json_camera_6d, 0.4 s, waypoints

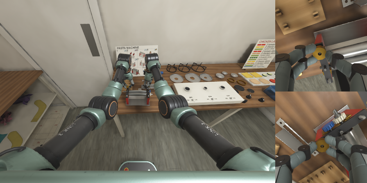R 85 -43 751, 0 65 76, -56 63 -54, 14, tips 0 -16 145, 12 15 146, -12 16 146. L -79 -41 749, 0 65 76, 95 25 -21, 14, tips 0 15 145, 12 -17 147, -12 -14 146. Base. Head 0 49. Camera 671, 0 -65 -76
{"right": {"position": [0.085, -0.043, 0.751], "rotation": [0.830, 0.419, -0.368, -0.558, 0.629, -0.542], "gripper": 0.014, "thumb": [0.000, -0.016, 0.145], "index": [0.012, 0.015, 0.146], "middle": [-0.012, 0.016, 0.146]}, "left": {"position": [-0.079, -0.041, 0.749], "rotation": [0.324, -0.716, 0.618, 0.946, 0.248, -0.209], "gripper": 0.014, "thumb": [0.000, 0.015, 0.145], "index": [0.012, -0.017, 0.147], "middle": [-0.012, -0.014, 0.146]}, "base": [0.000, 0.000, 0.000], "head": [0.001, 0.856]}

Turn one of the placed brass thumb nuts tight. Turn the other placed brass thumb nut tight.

{"right": {"position": [0.085, -0.043, 0.749], "rotation": [0.031, 0.756, -0.654, -1.000, 0.025, -0.018], "gripper": 0.000, "thumb": [0.000, 0.004, 0.135], "index": [0.012, -0.001, 0.140], "middle": [-0.012, 0.001, 0.140]}, "left": {"position": [-0.079, -0.042, 0.748], "rotation": [0.958, -0.220, 0.185, 0.287, 0.724, -0.627], "gripper": 0.000, "thumb": [0.000, -0.004, 0.136], "index": [0.012, 0.001, 0.140], "middle": [-0.012, 0.001, 0.140]}, "base": [0.000, 0.000, 0.000], "head": [0.002, 0.855]}
